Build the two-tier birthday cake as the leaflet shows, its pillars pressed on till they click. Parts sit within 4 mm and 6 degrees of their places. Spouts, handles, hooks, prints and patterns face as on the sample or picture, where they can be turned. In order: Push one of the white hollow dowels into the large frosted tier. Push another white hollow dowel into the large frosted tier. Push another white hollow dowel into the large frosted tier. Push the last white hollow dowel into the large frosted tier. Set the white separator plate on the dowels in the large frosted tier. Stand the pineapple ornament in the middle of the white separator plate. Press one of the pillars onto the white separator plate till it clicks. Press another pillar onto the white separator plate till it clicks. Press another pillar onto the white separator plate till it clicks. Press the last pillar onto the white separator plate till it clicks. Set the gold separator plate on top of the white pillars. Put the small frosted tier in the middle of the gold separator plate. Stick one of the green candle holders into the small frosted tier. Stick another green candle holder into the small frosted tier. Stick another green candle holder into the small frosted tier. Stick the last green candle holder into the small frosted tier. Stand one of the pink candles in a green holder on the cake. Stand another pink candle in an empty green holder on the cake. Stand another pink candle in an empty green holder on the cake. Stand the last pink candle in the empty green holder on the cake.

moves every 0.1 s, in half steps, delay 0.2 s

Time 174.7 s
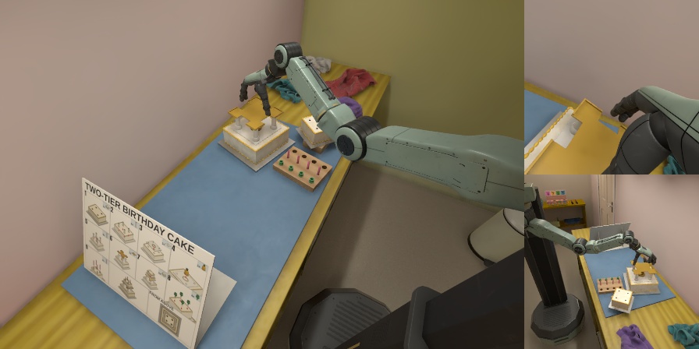C549 R495643465497600502430496571115t519487647i530625649m508626650r487548578e566611377

R502498499
R502488499e501486502
R500472500e501468502
R500456500e499456503
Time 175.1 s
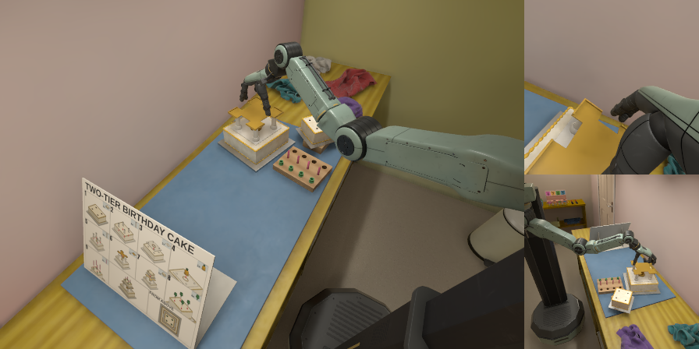C549 R495643465497600502430497571115t519487647i530625649m508626650r487548580e566611377

R499450498e499454503
R500450500e499454503
R500458500e501456502
R502472499e502466499
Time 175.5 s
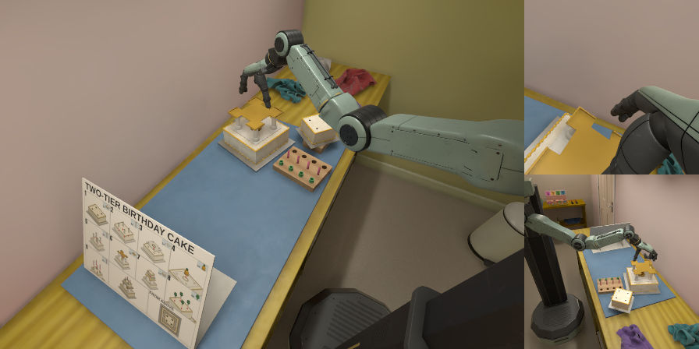C549 R495633465497600502429496571115t519487647i530625649m508626650r487548580e566603377

hold
hold
hold
hold
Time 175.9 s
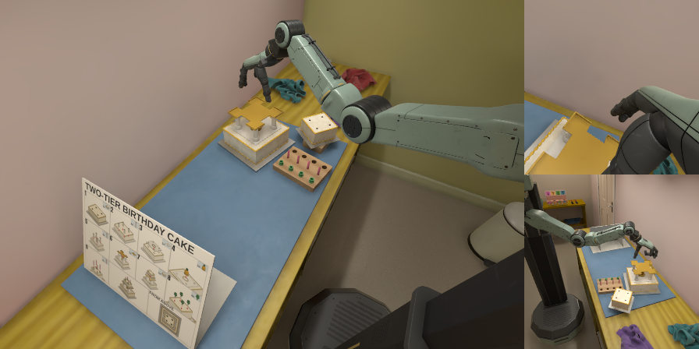C549 R495628465497600502429497571115t519487647i530625649m508626650r487548580e566596377

hold
B501500500
B507500500
B517500500
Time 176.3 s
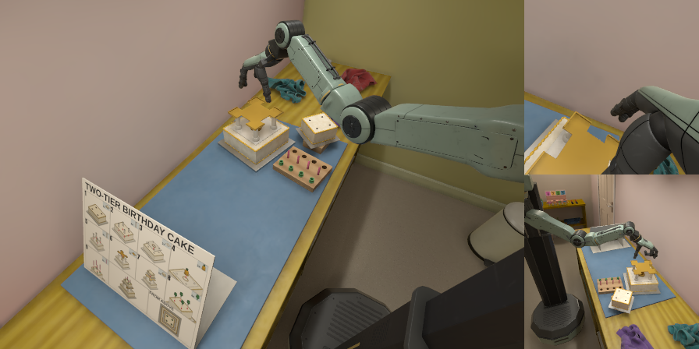C549 R495628465497600502430496571115t519487647i530625649m508626650r487548580e566596377

R501502504498500501500 B529500500
B539500500
B547500500
R503500503 B553500500
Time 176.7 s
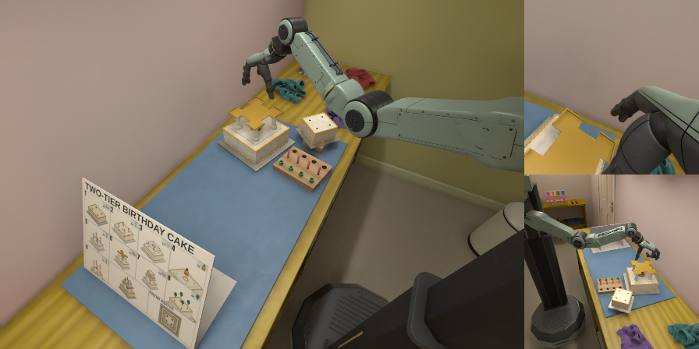C549 R499628473497600502429497571115t520487647i530625649m508626650r487548580e570596383

B555500500
B555500500
B553500500
B548500500
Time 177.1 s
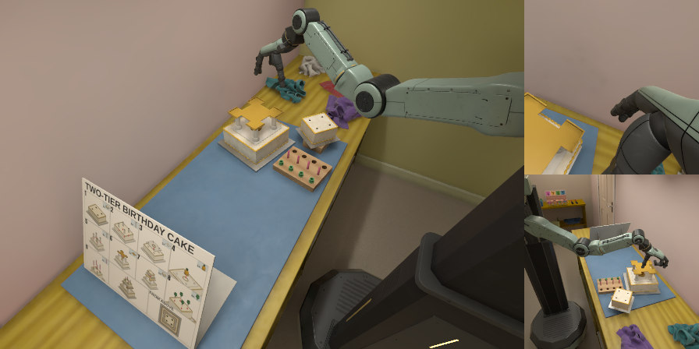C549 R511628494497600501430497571115t520487647i530625649m508626650r487548580e581596403

B540500500
B531500500
B520500500
B509500500
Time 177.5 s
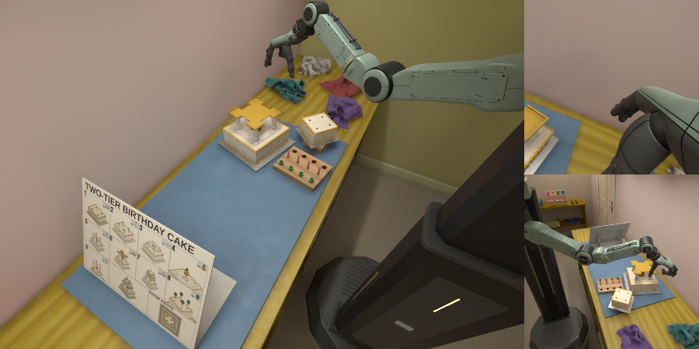C549 R521628512496600501430497571115t520487647i530625649m508626650r487548580e591596421

hold
hold
hold
hold
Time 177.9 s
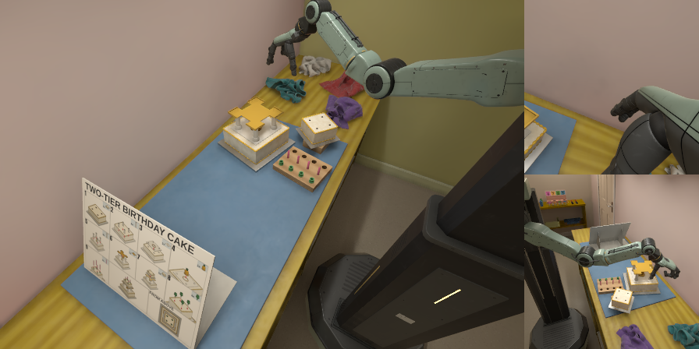C549 R522628514497600501429497571115t520487647i530625649m508626650r487548580e594596426

hold
hold
hold
R502494499494506502500t500506501i500499500m500498500
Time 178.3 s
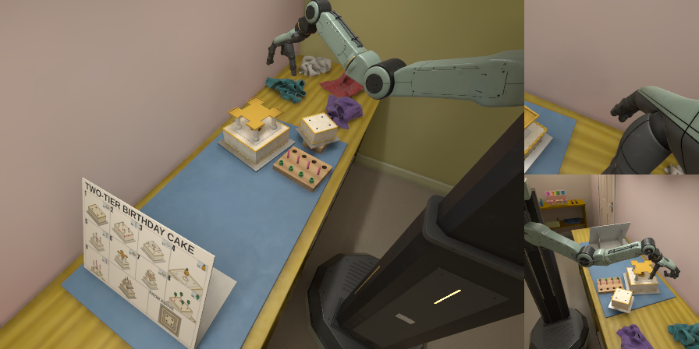C549 R523628514497600501430497571115t520487647i530625649m508626650r487548580e594596426

R504488501487512505500t500509501i500495501m500495500
R508486504483514506500t500511501i500492501m500492500
R511486502479516508500t500511500i500491500m500490500
R518490498477520508500t500505500i500491500m500490500
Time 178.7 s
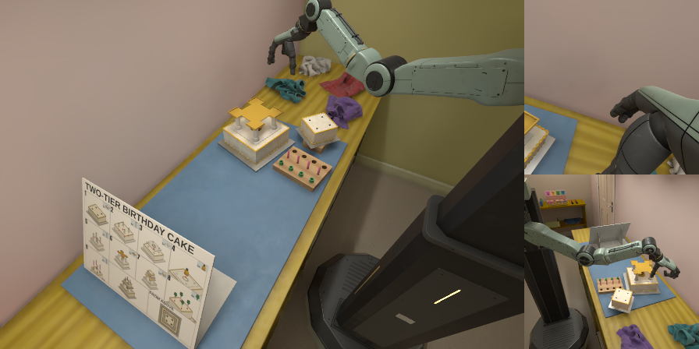C549 R523626514494600495434500575108t520495649i530621650m508622650r487548580e594594427

R524490496474524510500t500505500i500491500m500495500
R539496490468530512500i500496500m500495500
R557504486462536512500t500504500i500501500m500499500
R572516480458540513500t500508500i500499500m500497500r500500499
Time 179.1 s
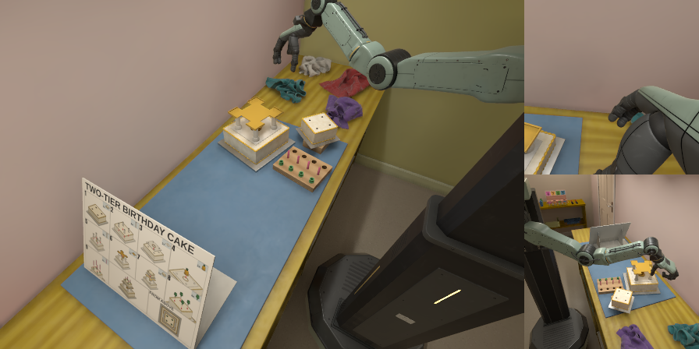C549 R527624513485596478447511584088t520503649i530609650m508612650r487548580e596591430

R583524476456540514500t499500500m500498500r500500501
R592540471455540512500t500501500i500498500m500497500r500500499
R593548468455540510500t500496500r500500501
R592556466457538509500m500499500
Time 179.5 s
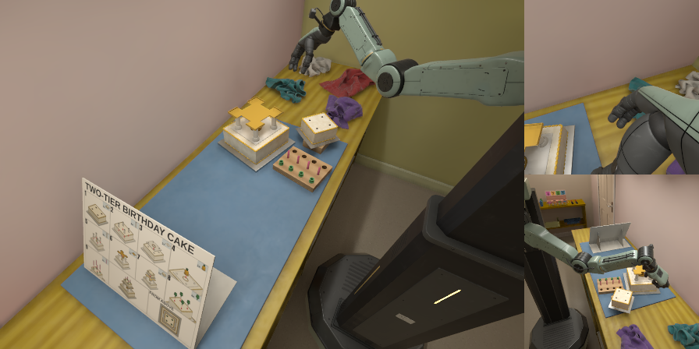C549 R542628507466583457472535589082t520508649i530608650m508609650r487548580e606598431

R591562464458538509500
R589570463458536507500
R584572463460534506500
R579576460460534506500
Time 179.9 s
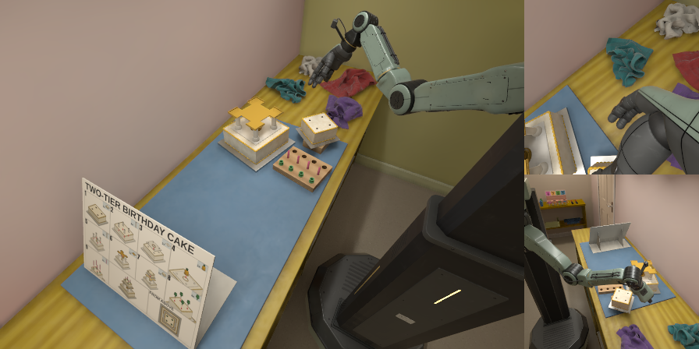C549 R562640499445564447494561579084t520505649i530608650m508608650r487548580e619612427

R573580461460534506500
R566582459457536505500
R561584456455538504500
R546582458455536504500
